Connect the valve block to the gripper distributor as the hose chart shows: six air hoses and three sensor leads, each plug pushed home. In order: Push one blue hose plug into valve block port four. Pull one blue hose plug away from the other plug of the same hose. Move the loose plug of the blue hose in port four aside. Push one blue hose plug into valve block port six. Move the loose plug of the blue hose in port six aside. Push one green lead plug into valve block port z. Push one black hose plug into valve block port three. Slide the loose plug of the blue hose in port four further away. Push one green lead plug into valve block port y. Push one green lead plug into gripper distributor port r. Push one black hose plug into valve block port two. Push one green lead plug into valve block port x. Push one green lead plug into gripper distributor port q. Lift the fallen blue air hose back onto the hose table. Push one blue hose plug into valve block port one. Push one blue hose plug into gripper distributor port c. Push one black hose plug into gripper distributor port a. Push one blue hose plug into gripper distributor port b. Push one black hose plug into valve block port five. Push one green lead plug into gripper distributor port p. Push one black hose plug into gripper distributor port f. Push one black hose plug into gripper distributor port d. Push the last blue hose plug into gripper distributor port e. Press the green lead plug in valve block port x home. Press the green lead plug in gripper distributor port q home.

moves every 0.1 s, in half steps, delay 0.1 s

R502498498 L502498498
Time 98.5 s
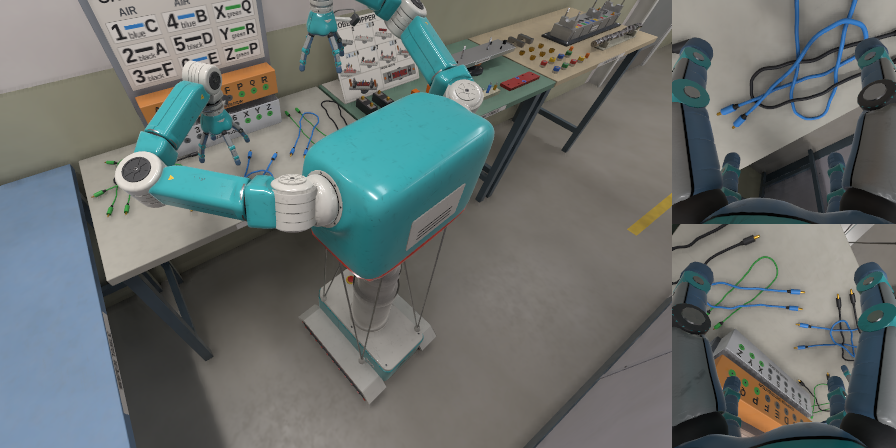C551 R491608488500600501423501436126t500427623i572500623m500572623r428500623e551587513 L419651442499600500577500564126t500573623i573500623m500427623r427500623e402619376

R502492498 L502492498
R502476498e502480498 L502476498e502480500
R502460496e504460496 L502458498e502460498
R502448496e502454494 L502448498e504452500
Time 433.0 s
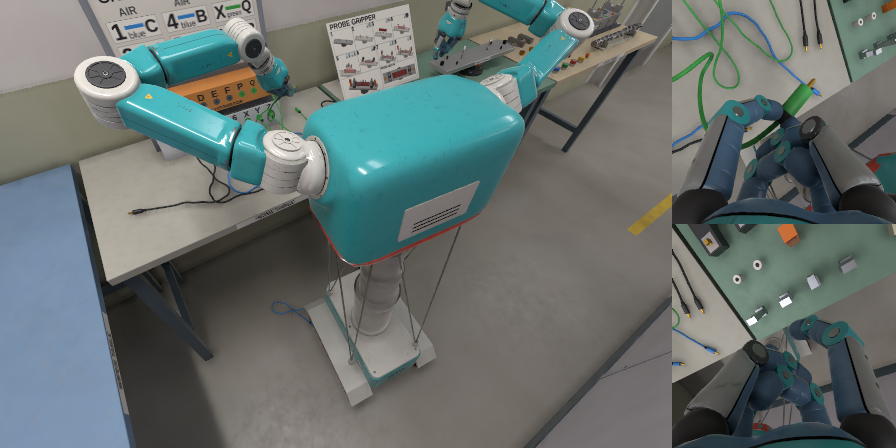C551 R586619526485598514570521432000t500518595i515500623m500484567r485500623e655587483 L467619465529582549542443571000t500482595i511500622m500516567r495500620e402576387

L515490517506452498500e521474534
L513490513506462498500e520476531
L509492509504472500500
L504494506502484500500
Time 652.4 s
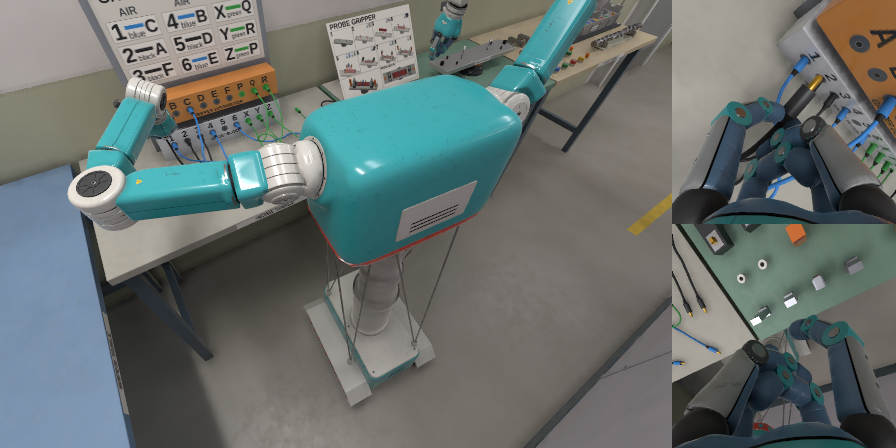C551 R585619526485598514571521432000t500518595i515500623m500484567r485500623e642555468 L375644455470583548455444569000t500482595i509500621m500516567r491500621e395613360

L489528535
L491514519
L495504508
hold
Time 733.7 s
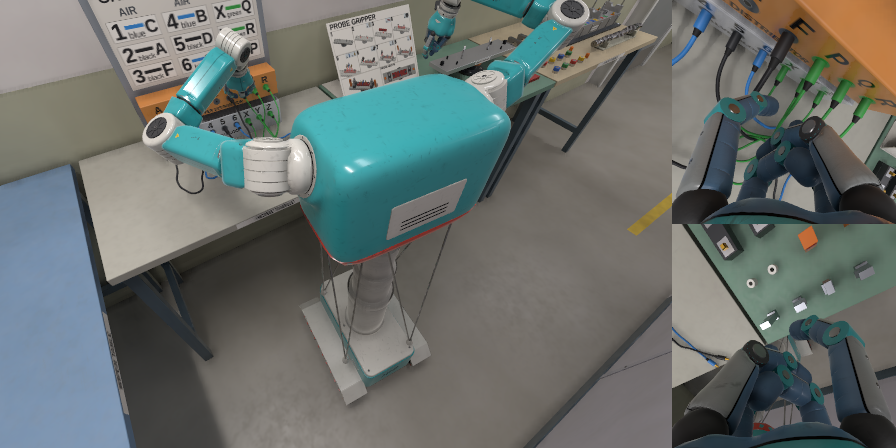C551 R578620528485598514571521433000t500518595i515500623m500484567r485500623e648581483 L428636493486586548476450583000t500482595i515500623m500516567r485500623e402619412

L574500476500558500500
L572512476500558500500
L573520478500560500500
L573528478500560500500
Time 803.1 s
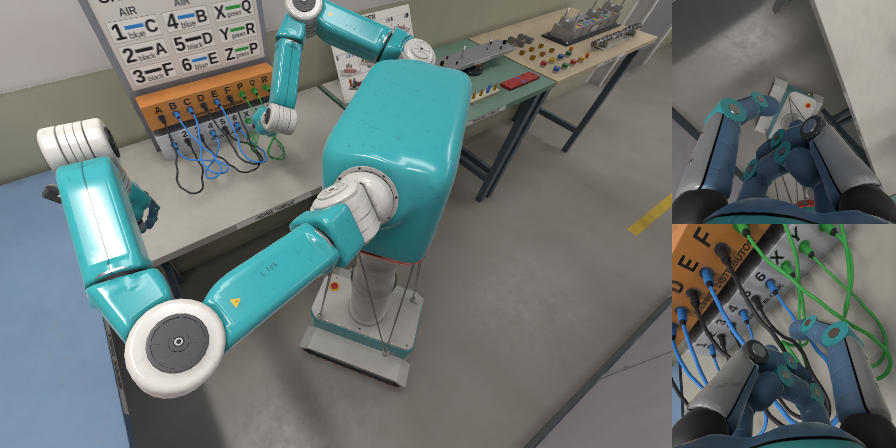C551 R441649470454553571528585455000t500518595i515500623m500484567r485500623e480578490 L409619343484598513426479564000t500482595i515500623m500516566r485500623e455591280

R480520522
R476522524
R476522526500500500500
R478522526
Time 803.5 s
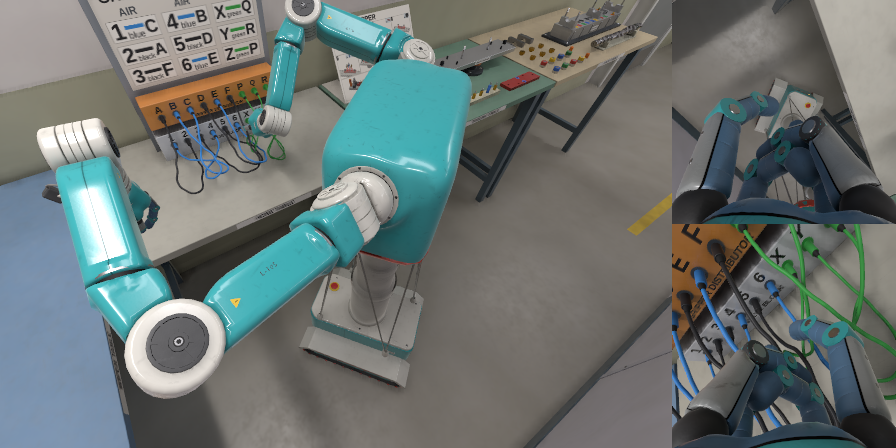C551 R437653474454553572528585455000t500518595i515500623m500484567r485500623e480581492 L408619343484598513426479564000t500482595i515500623m500516567r485500623e455591280

R480518526
R484516525
R488516525500500500500
R490516523
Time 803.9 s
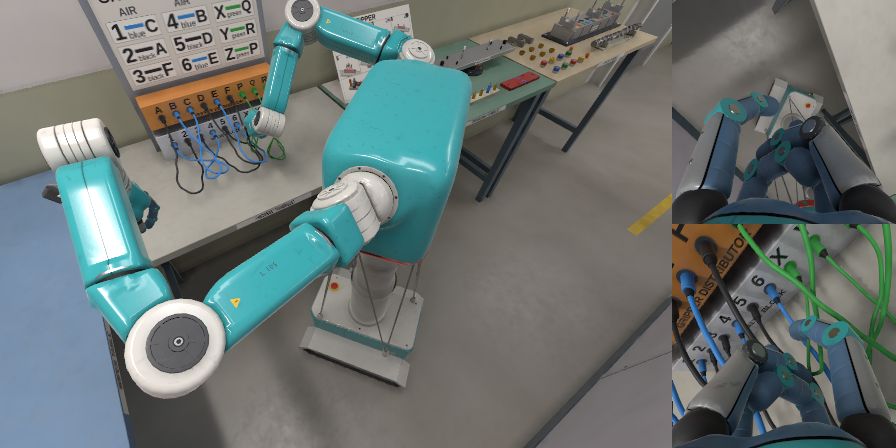C551 R432659481455553572529585455000t500518595i515500623m500484566r485500623e480585495 L408619343484598513426479564000t500482595i515500623m500516567r485500623e455591280

R492514523
R496512522
R498510522
R498510520
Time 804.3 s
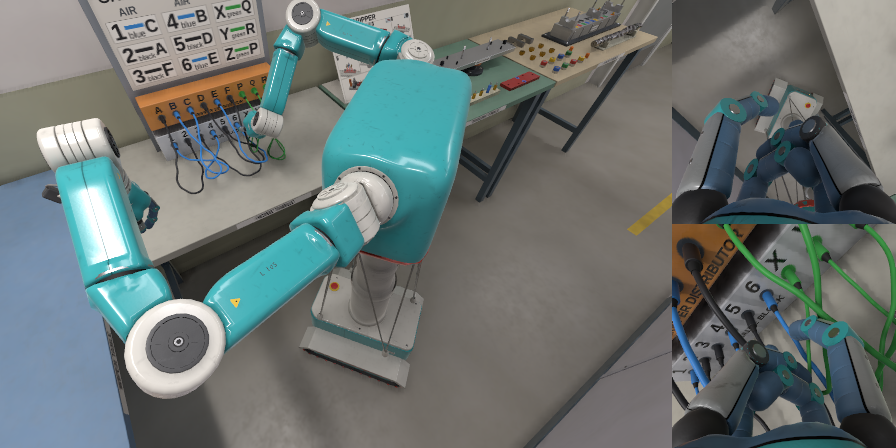C551 R430662485455553572529585455000t500518595i515500623m500484567r485500623e480587497 L408619343484598513426479564000t500482595i515500623m500516567r485500623e455591280

R498510520
R499506516
R501502510
R500500504
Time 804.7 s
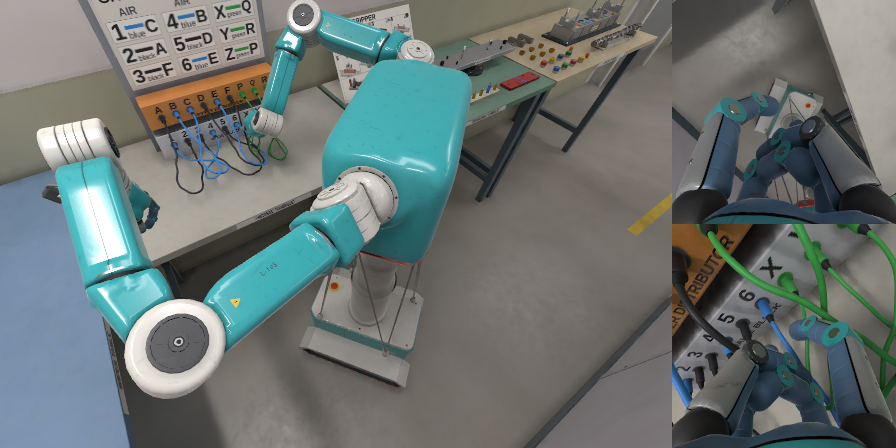C551 R429664489455553572529585455000t500518595i515500623m500484567r485500623e481588500 L408619343484598513426479564000t500482595i515500623m500516567r485500623e455591280

hold
hold
hold
R502498504
R503500508
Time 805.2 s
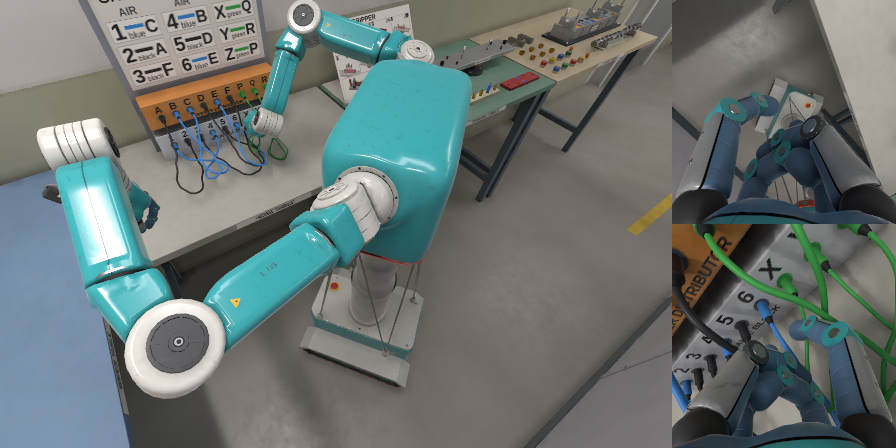C551 R429665490455553571529585455000t500518595i515500623m500484567r485500623e481588500 L409619343484598513426479564000t500482595i515500623m500516567r485500623e455591280

R505502514e502494502
R505502518e505494508
R506502520
R504506522
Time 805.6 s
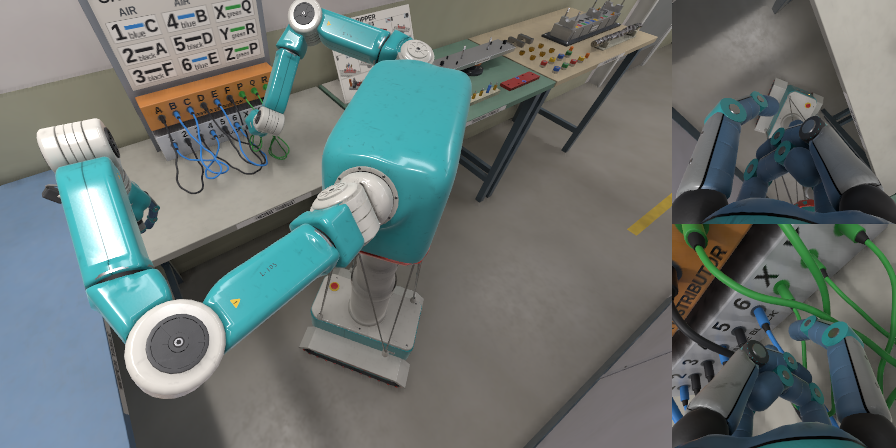C551 R430665493455553571529585455000t500518595i515500623m500484567r484500623e482588502 L409619343484598513426479564000t500482595i515500623m500516567r485500623e455592280

R500508522
R498508520
R495508518
R493508517
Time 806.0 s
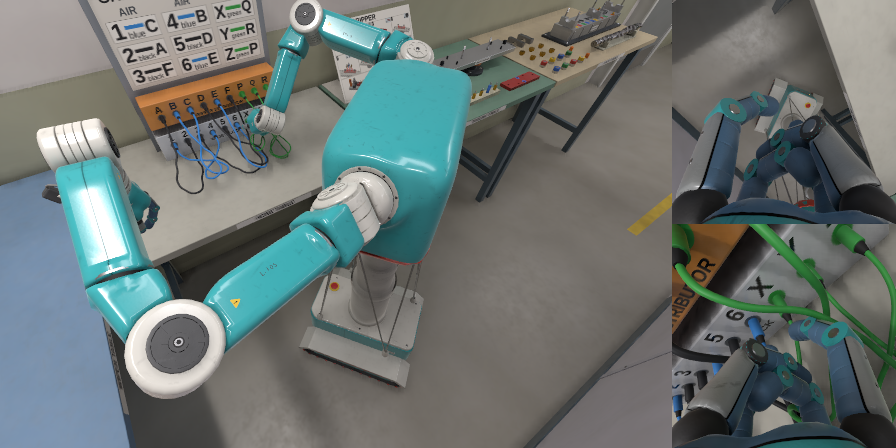C551 R429667497455553571529585455000t500518595i514500623m500484567r484500623e483589504 L409619343484598513426479564000t500482595i515500623m500516567r485500623e455592280

R493508517
R495508514500502500500
R497506512
R497506510
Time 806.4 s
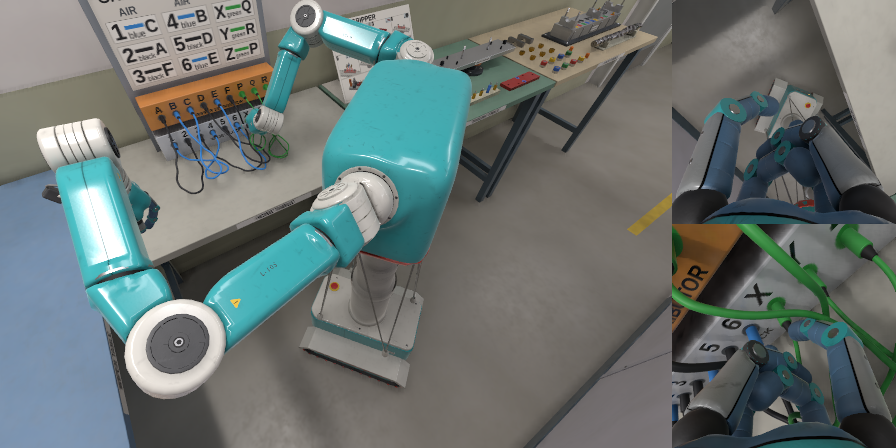C551 R428669500455553572528585455000t500518595i514500623m500484567r484500623e483590505 L409619343484598513426479564000t500482595i515500623m500516567r485500623e455592280

hold
hold
hold
R500504504500500500500
R499508508
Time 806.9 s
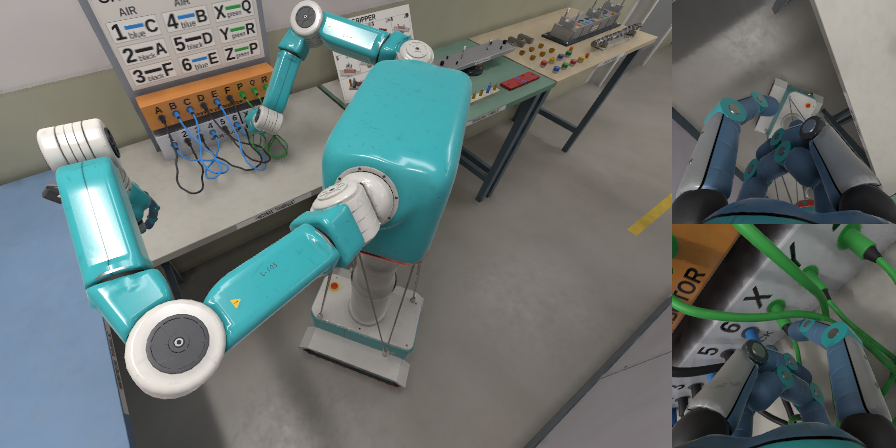C551 R427670501455553572528585455000t500518595i514500623m500484566r484500623e483591505 L409619343484598513426479564000t500482595i515500623m500516567r485500623e455592280

R497510510
R495512512
R495516514
R495518512
